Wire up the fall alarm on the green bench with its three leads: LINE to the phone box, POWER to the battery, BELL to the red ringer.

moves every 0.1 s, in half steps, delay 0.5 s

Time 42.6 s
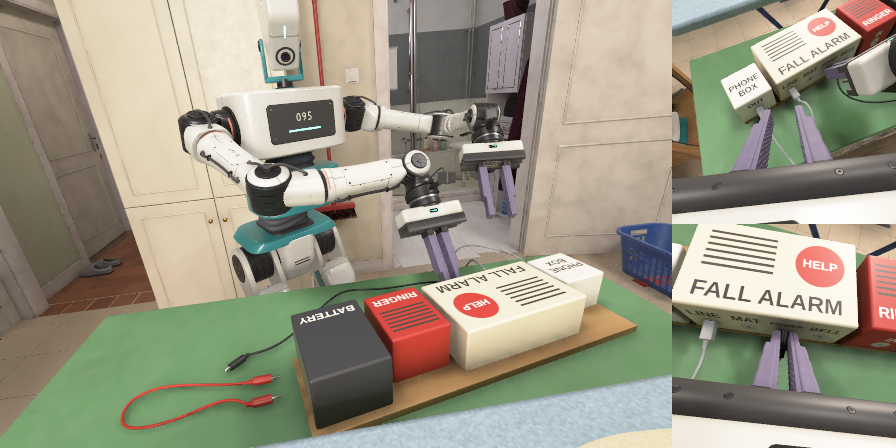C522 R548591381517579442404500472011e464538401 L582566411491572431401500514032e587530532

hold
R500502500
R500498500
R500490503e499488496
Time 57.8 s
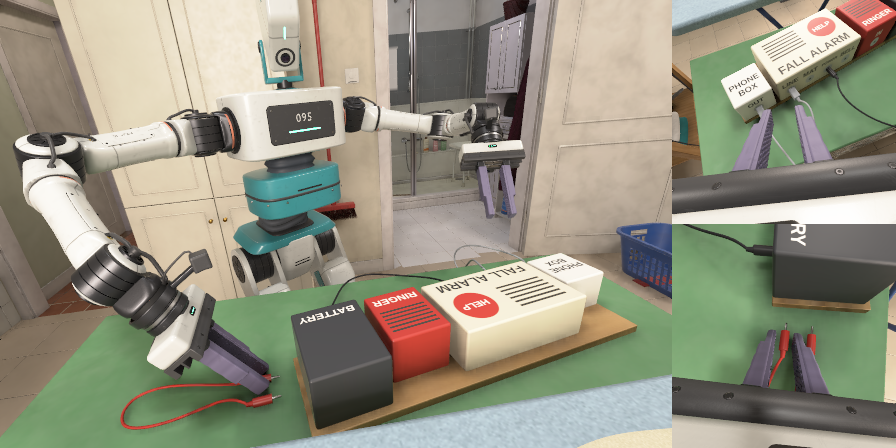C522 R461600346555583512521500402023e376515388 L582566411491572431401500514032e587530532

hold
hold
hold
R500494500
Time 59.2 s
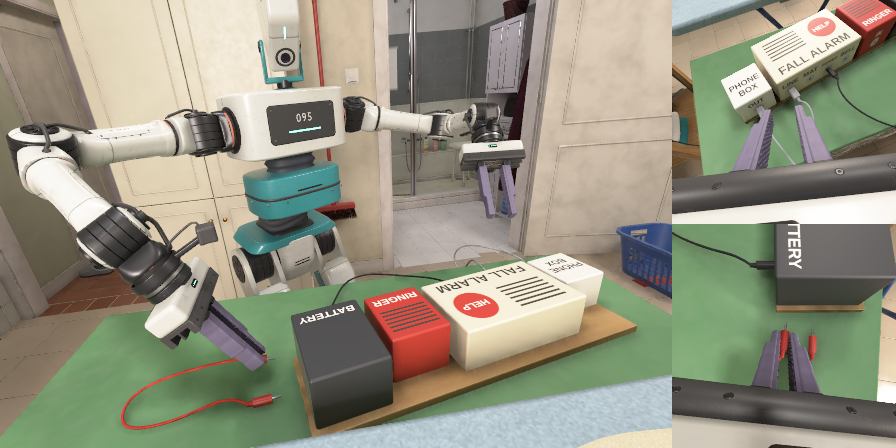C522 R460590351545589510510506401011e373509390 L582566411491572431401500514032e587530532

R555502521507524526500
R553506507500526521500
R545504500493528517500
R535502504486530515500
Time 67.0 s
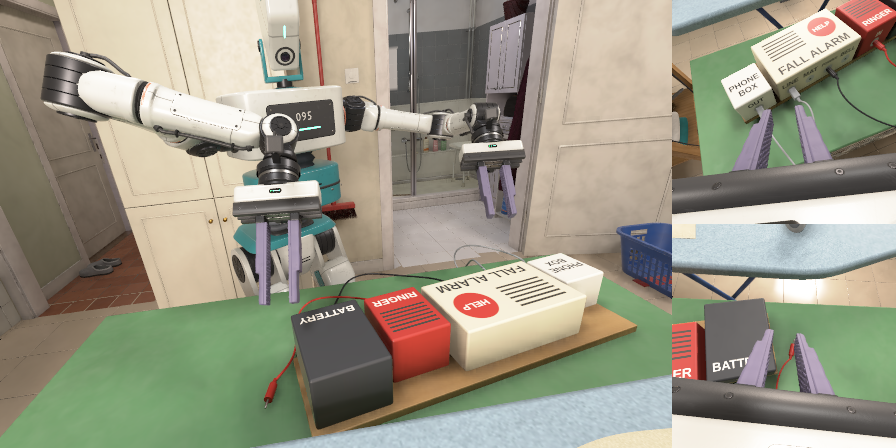C522 R471570344497578437400499504030e403493381 L582566411491572431401500514032e587530532

R500502500
hold
hold
R501522504499500498488
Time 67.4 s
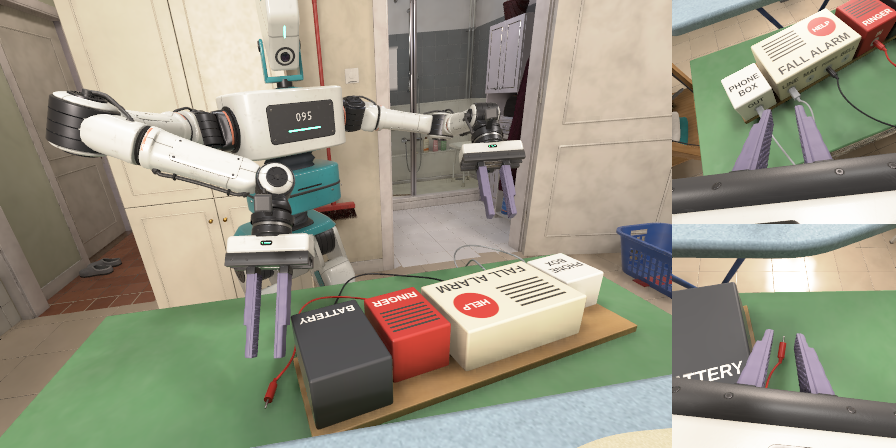C522 R465585340493578437400499510030e401502380 L582566411491572431401500514032e587530532

R504544510499502498500
R501554507
R505558503
R507554499
R502526493
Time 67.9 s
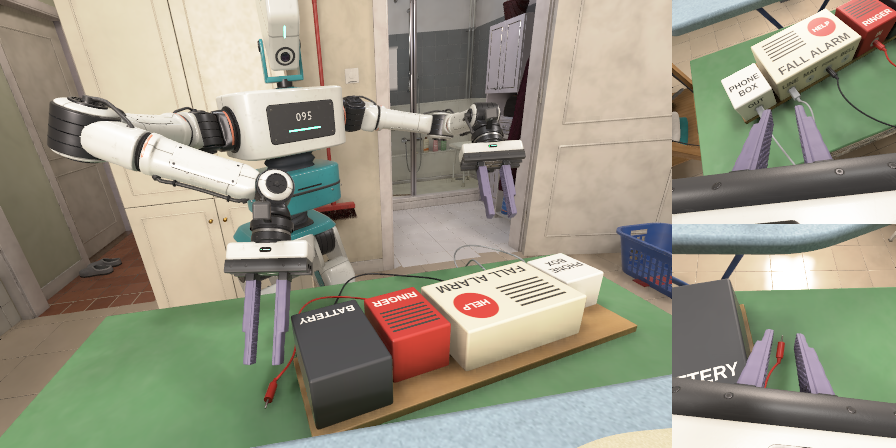C522 R465586339493578437401500511030e401503380 L582566411491572431401500514032e587529532

R497510497
R499504498
hold
R500500500500500500481
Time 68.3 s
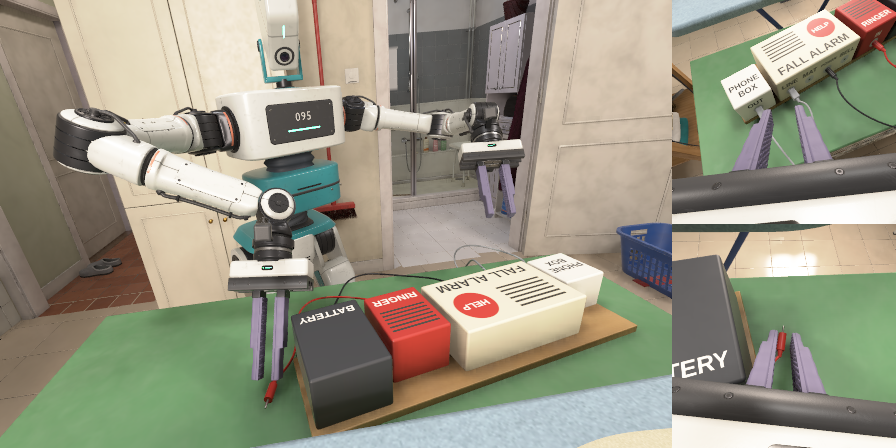C522 R465597340494578438401501512018e404508379 L582566411491572431401500514032e587530532

hold
hold
hold
hold
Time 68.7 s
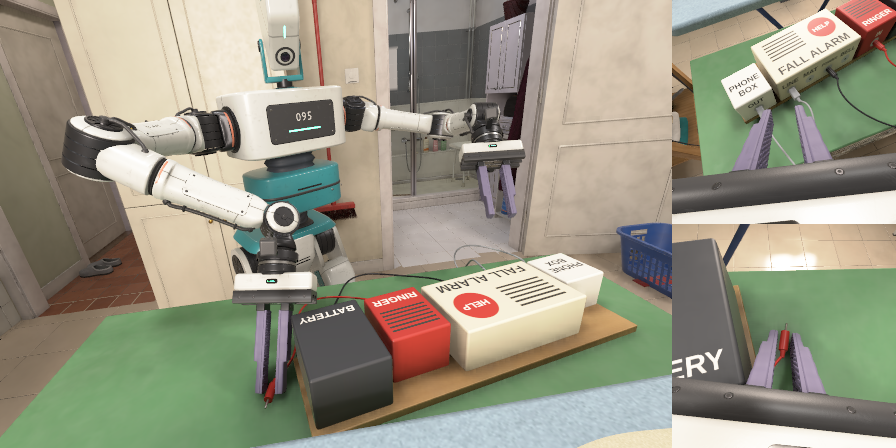C522 R465600340493577437401500511018e405510378 L582566411491572431401500514032e587529532

hold
R499492498
R500480500e498482501
R504458502500498500500
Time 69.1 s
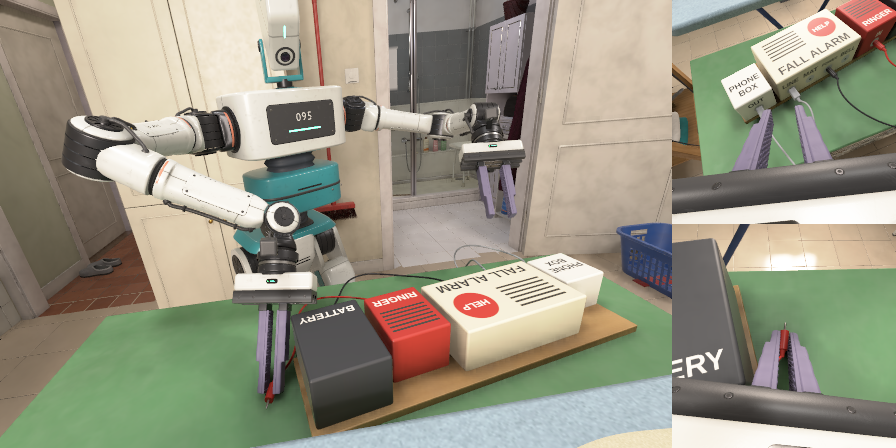C522 R465600340493577437401500511011e405510378 L582566411491572431401500514032e587529532

R510438505498496501500
R520422514500494500500
R531414523501492502500
R541410528501490502500e512456505
R549410532500490500500e521452506
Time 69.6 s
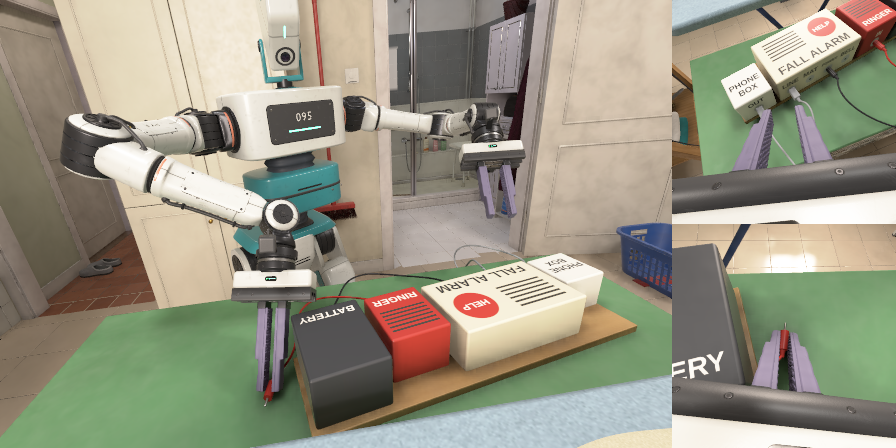C522 R465597340493577437401500511011e404507379 L582566411491572431401500514032e587530532

R553414536500490500500e529456506
R555422539500490500500e532462506
R562440544500490500500e551468506
R573460550500492500500e562474504
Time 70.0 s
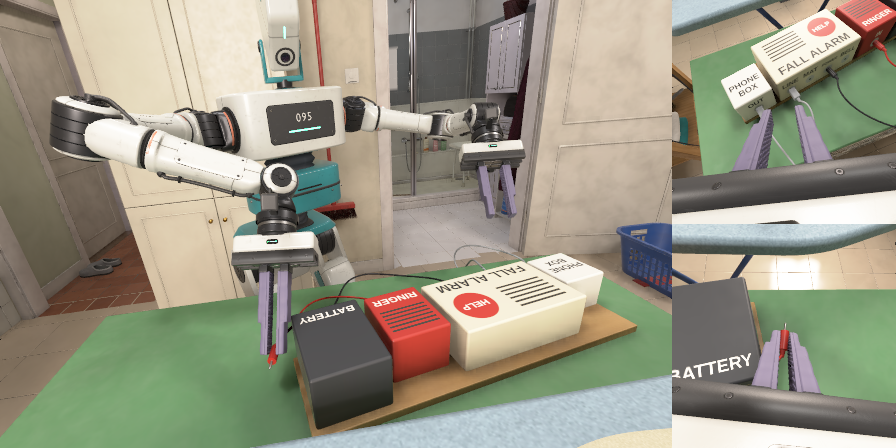C522 R470582343496577437400500507011e403501380 L582566411491572431401500514032e587530532

R581478557500492500500e579480508
R585490561500490500500e584486511
R589494563500488500500e585492516
R586498563500490500500e587496520
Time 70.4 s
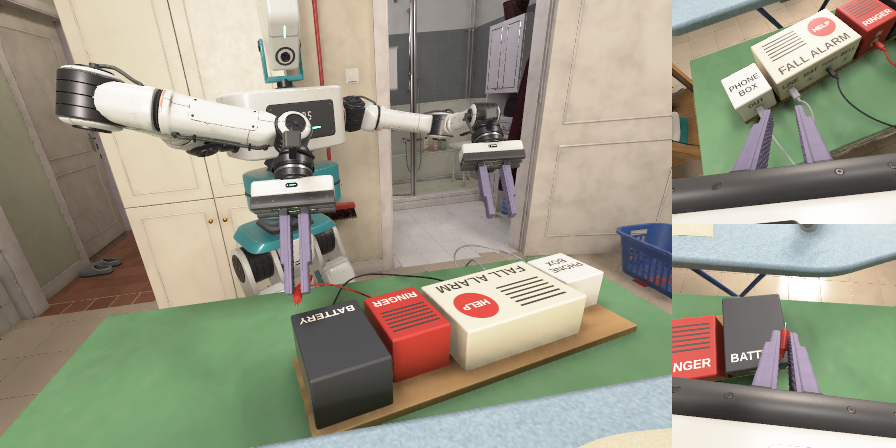C522 R481562351501577437400500498011e409491381 L582566411491572431401500514032e587530532

R580514558502490499500e578506520
R574532552500488497500e570516519
R565556544499488498500
R555574539500490500500
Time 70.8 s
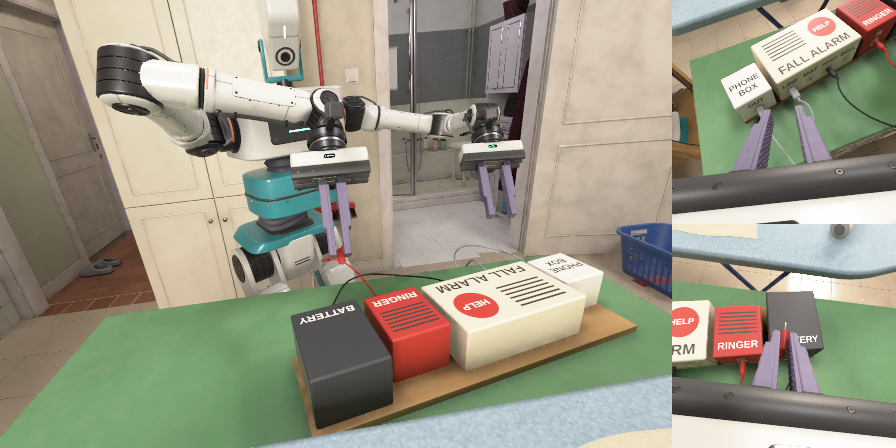C522 R501556365506577437400499490011e431486384 L582566411491572431401500514032e587529532

R553582536502490499500
R549586532500490497500
R541584520500490497500
R535576507500490500500
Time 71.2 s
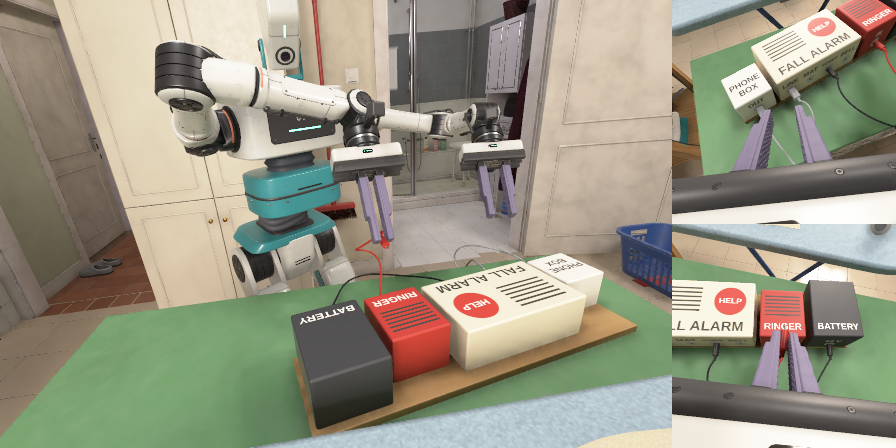C522 R516559377510577438401500484011e444488388 L582566411491572431401500514032e587529532

R523556496500492500500
R511536491
R502516493502498499500
hold
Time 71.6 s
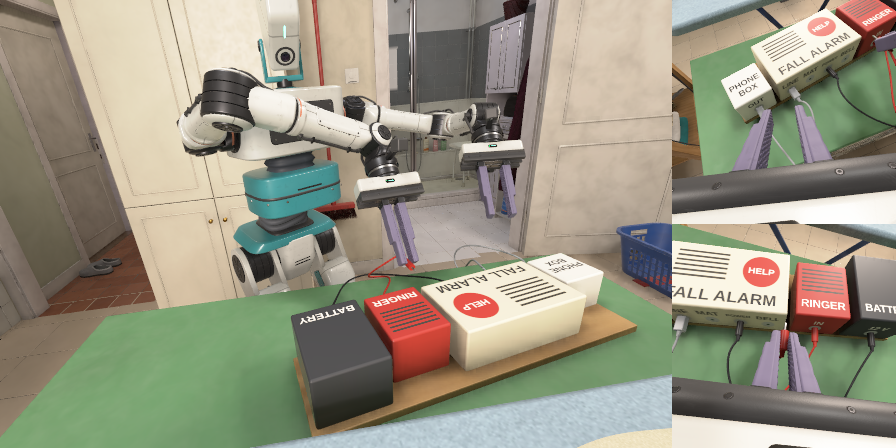C522 R529580385515577438403500476011e459502393 L582566411491572431401500514032e587529532

R500500500500498500500
hold
R500500497
R504500489
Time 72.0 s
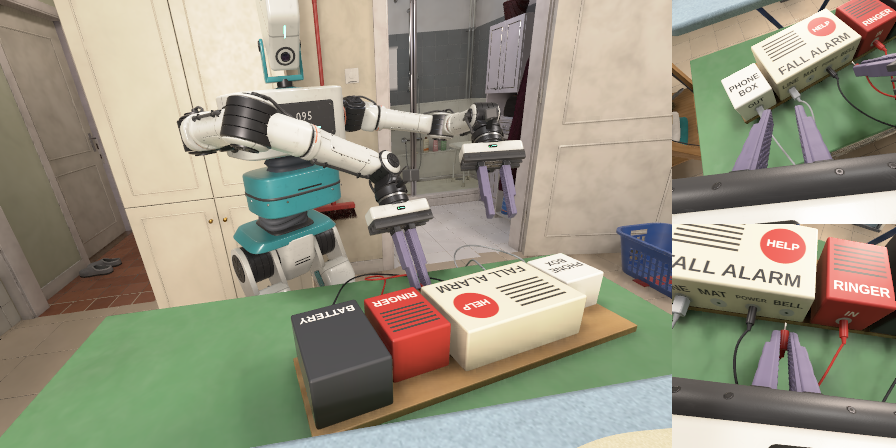C522 R534591385518577439404500472011e461507393 L582566411491572431401500514032e587529532

R507500478499502498500e501494502
R507500478e501494502
R507500483e500500500
R505500482
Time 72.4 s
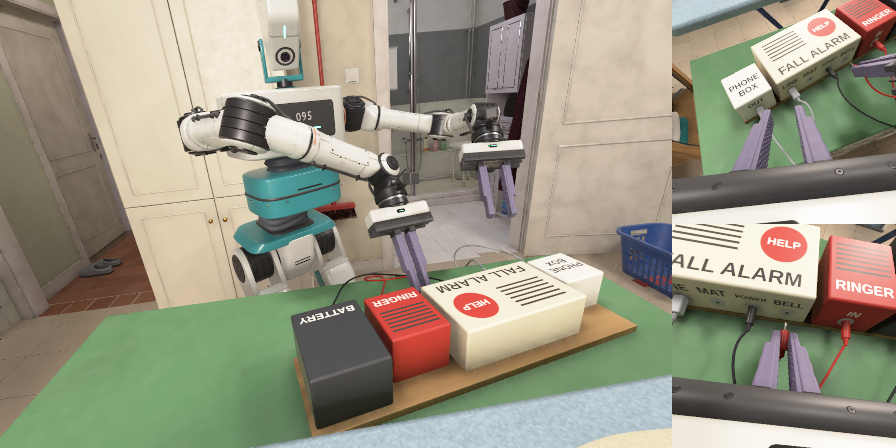C522 R534591384518577439404500471011e461507393 L582566411491572431401500514032e587529532

R506498479
R509498474
R509498474
R507498475
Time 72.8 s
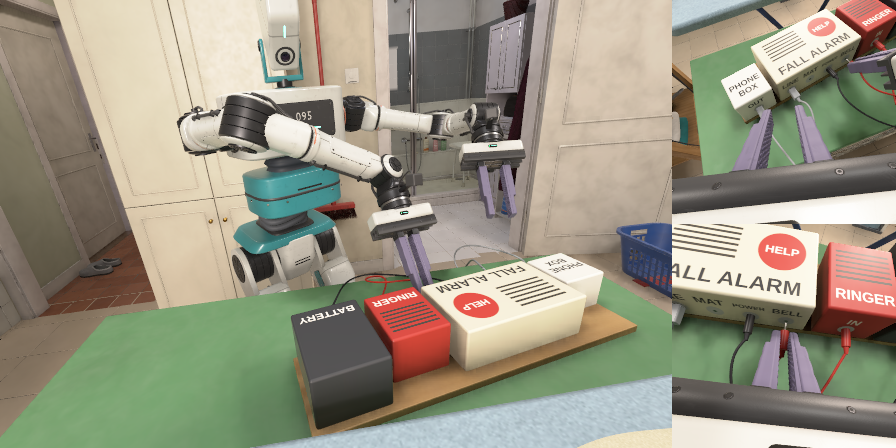C522 R535591380518577439404500472011e461507393 L582566411491572431401500514032e587530532

hold
R502498496
R498498504
R498498507
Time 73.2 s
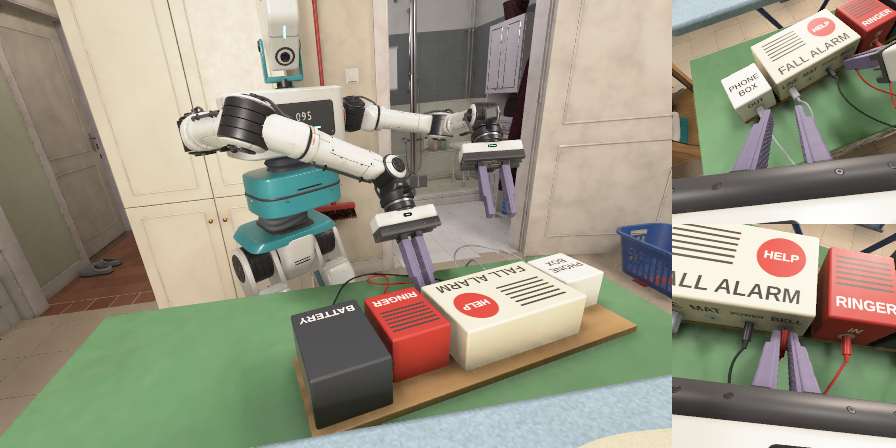C522 R536591378518578440404500472011e461507393 L582565411491571431401500514032e587530532

hold
hold
R498498501
hold
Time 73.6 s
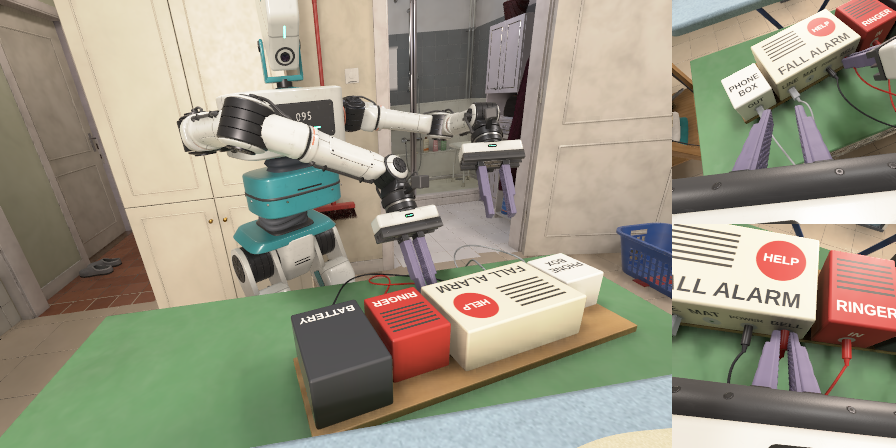C522 R536591377518577439404500472011e460507393 L582566411491572431401500514032e587530532

hold
hold
R500500500
hold
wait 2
